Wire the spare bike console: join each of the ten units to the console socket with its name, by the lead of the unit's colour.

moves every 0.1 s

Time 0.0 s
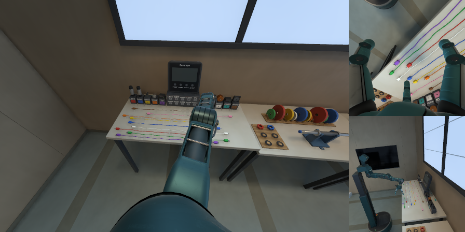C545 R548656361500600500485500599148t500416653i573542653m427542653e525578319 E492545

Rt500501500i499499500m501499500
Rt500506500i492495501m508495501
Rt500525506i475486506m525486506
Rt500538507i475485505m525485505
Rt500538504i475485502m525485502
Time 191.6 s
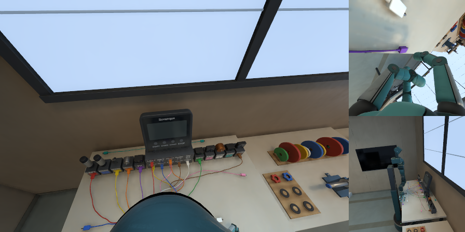C545 R571697239568572510572431510038t500530606i522513653m478513653e479649240 E492545

hold
hold
hold
R506509499500495500500
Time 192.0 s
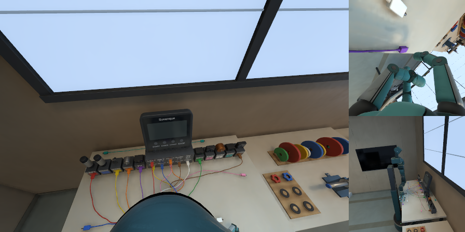C545 R572697239568572511572431511038t500530607i523513653m478513653e479649240 E492545

R512519499500489500500
R511524499500488500500
R506523499500490500500
R502519499
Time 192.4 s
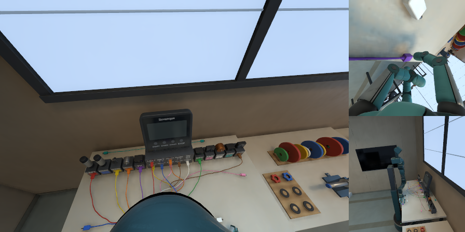C545 R575707239566572521569431522038t500530606i522513653m478513653e484650241 E492545

R500513500
R499507500500500500500
R500502500
hold
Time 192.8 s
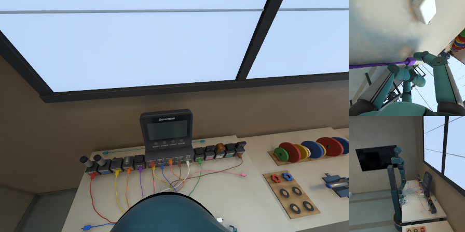C545 R575710238566572521569431522038t500529607i522513653m478513653e485650241 E492545

hold
Ri491495500m509495500
Ri481489492m519489492
Ri479488488m521488488
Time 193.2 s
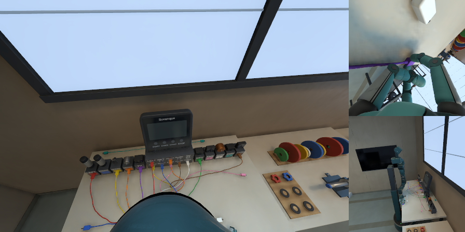C545 R575710239566572521569431522026t500530606i515509651m485509651e485650241 E492545

Ri479488486m521488486
Ri479488486m521488486
hold
hold
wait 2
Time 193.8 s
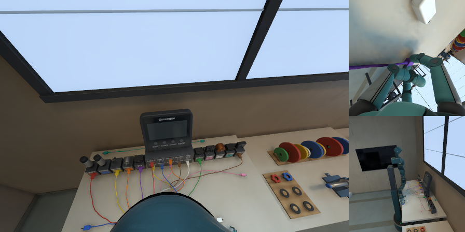C545 R575710238566572521569431522025t500530606i514508650m486508650e485650241 E492545

R499483501500497500500
R497467504500493500500
R489467514501488500500
R481477525501484500500
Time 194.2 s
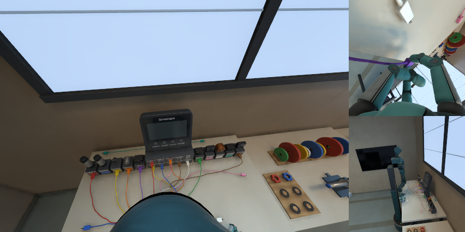C545 R572698243562572530566431530025t500530607i514508650m486508650e483650241 E492545

R477486532501482500500
R475492535501482500500
R475495535501482499500
R475497535501482499500
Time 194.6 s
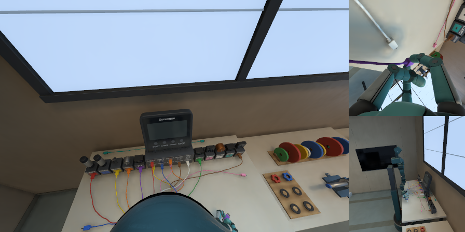C545 R561695258552572546555430546025t500530606i514508650m486508650e476649238 E492545

R476498535501483500500
R476498535501483500500
R476498535501482499500
R476498535501482499500
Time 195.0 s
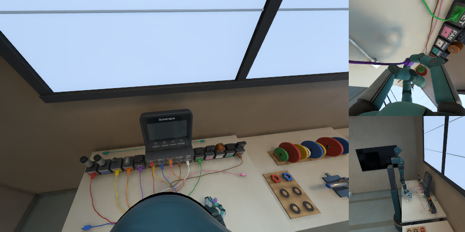C545 R550694274539571559540429558025t500530607i514508650m486508650e472647232 E492545

R475498535501482500500
R476496535501482500500
R477493535501482500500
R477490536501482500500
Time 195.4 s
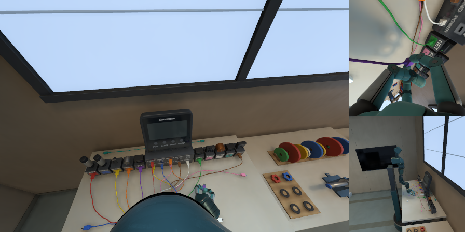C545 R539692289523570567524429566025t500530606i514508650m486508650e476647225 E492545

R478488535501482500500
R478486535501482500500
R478486536501482500500
R479488536501483500500
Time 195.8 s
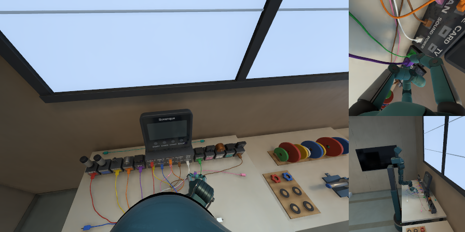C545 R529686305505570572505428569025t500530607i514508650m486508650e486649225 E492545

R483494537501483500500
R487500538501484500500
R492505533500489500500
R495508526500494500500
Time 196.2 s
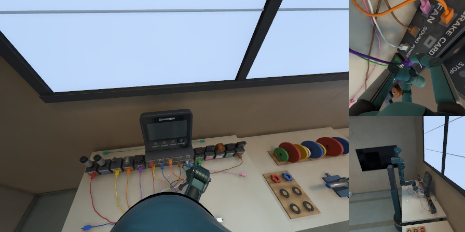C545 R523686320491570571491428569025t500530606i514508650m486508650e495651235 E492545

R498506514
R500501504501499500500
R500499499
hold
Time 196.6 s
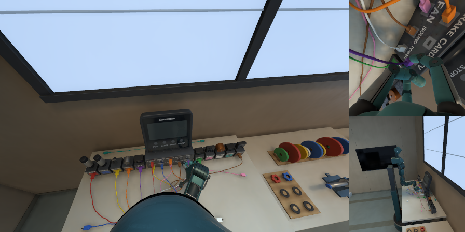C545 R523687322490569572490428568025t500530607i514508650m486508650e496651237 E492545

hold
hold
R501502506499500499500
R501503512498501498500
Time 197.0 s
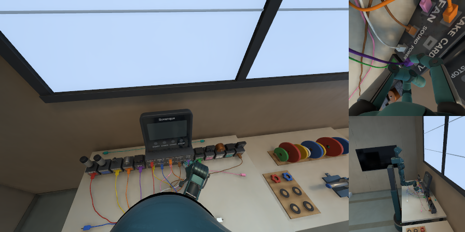C545 R523688324491570571490428569025t500530606i514508650m486508650e497651238 E492545

R499501515499501498500
R498500515
R498500514500500503500
R499500514500500504500
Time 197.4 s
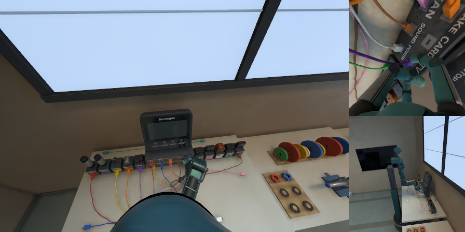C545 R523688329490570570492429570024t500530607i514508650m486508650e499651244 E492545

R499501514501499498500
R499502514502499493500
R499501514501500498500
R499501511499500505500
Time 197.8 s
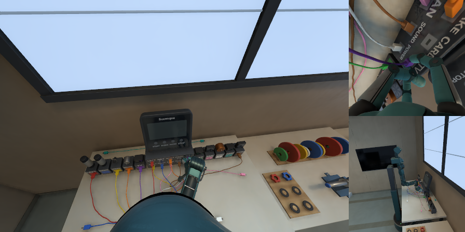C545 R523688330492571570490429570024t500530607i514508649m486508649e499651244 E492545

R499501511501500501500
R499501511502500494500
R499501508501500496500
R500500505500500502500
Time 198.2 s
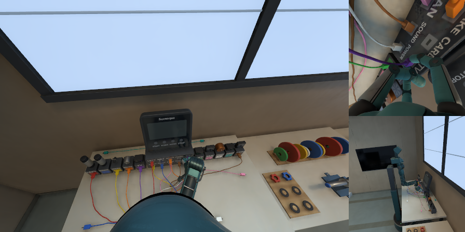C545 R523688330494570571488429569025t500530606i514508649m486508649e498651243 E492545

hold
hold
R500500505
hold
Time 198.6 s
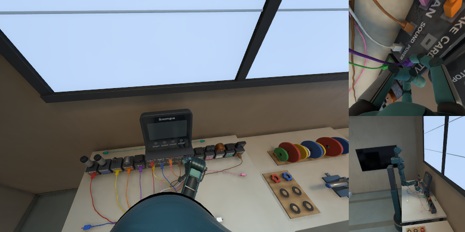C545 R523688329492570571489429570025t500530606i514508650m486508650e499651243 E492545

Ri496498496m504498496
Ri510506498m490506498
hold
Ri510506497m490506497
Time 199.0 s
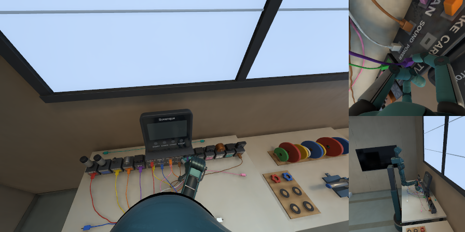C545 R523688330492570571489429569036t500530606i522512647m478512647e499651242 E492545

Ri508504501m493504501
Ri502501504m499501504
Ri493496503m502499504
Ri490494503m509495503
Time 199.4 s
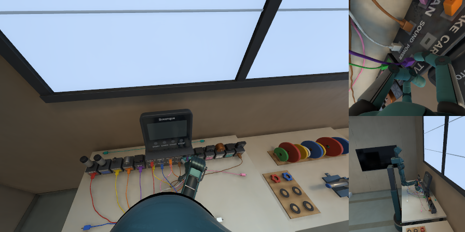C545 R523688330492570571489429569038t500530606i522513650m476514650e499651243 E492545

Ri492496503m509495503
Ri500500502m502499502
Ri504503501m497502501
Ri509505500m491505500
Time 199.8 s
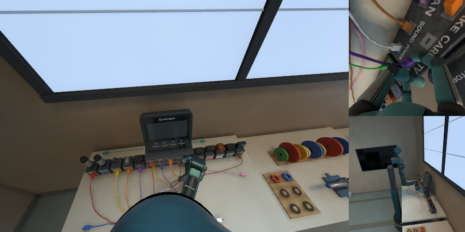C545 R523688330492570571489429569033t500530606i519511652m481511652e499651243 E492545

Ri512507499m488507499
R500499498i513507499m488507499
R502492486500502500500i511506500m490506500
R503486472500505501500i505503502m496502501
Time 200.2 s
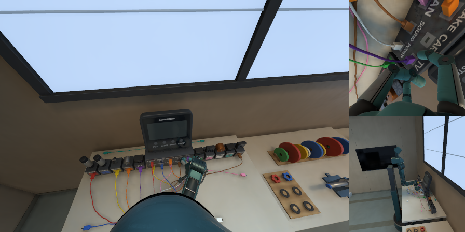C545 R523686325494570571491429570052t500530606i532518651m469518651e498651240 E492545

R502485466501510501500i495497502m505497501
R501486468502515500500i491495501m508495501
R502489470502517499500i491495500m508495501
R503492472502517500500
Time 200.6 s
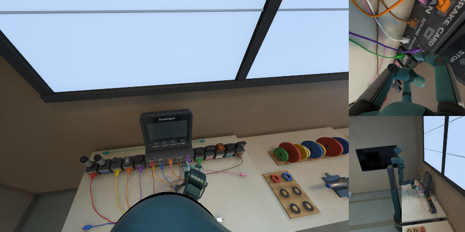C545 R525680312509568573506427568040t500530607i524514652m476514653e492651229 E492545

R505498474500517501500
R508503475498517502500
R509508476496517503500
R510512477495517504500
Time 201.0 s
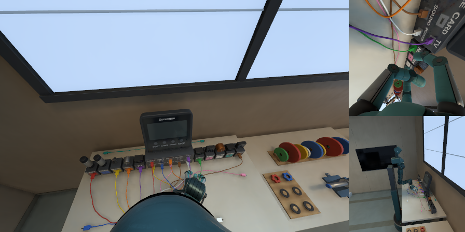C545 R529682301525571566526430566038t500530606i523513652m478513653e487649221 E492545

R511515479496517503500
R511516479498517502500
R512514479499518501500
R512512478499518501500
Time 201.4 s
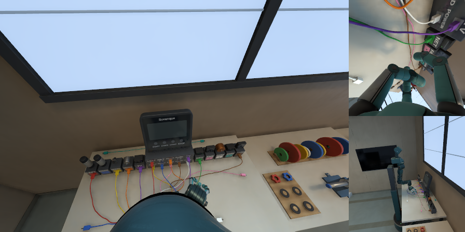C545 R534688291538574555545433559038t500529607i523513652m478513653e482647218 E492545

R513509477499518501500
R514507476498518501500
R515504477498517501500
R515502476499517501500
